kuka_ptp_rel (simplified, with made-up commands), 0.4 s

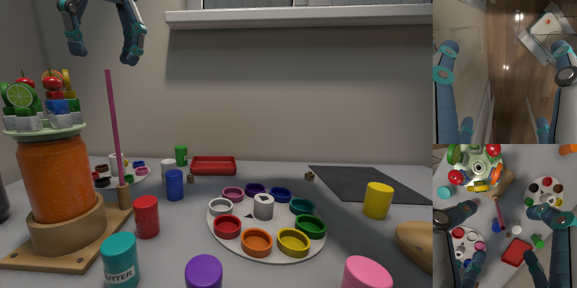R joints 101 53 -68 89 102 -93 115, 509 -157 287, 15 9 -98, 58 -81 1, 81, tips 0 -50 123, 42 0 123, 0 44 124, -44 0 124. L joints 96 71 -52 107 -64 113 -25, 389 266 340, 0 0 -100, 0 -100 0, 126, tips 0 73 123, 73 0 123, 0 -73 123, -73 0 123. Torso joints 396. Base. Head -42 16. Camera 147 -63 235, 71 -64 -28, -67 -74 0

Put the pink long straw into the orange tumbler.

R: PTP_REL {A1 0.23, A2 0.58, A3 -0.51, A4 0.34, A5 0.36, A6 0.42, A7 0.14}
R: GRIP(48.8)
R: SET_thumb({thumb_x 0.0, thumb_y 13.9, thumb_z 0.0})
R: SET_index({index_x -13.4, index_y 0.0, index_z 0.1})
R: SET_middle({middle_x 0.0, middle_y -14.6, middle_z 0.1})
R: SET_ring({ring_x 14.4, ring_y 0.0, ring_z 0.1})
L: PTP_REL {A1 0.06, A2 -0.03, A3 0.01, A4 0.00, A5 0.03, A6 0.03, A7 0.06}
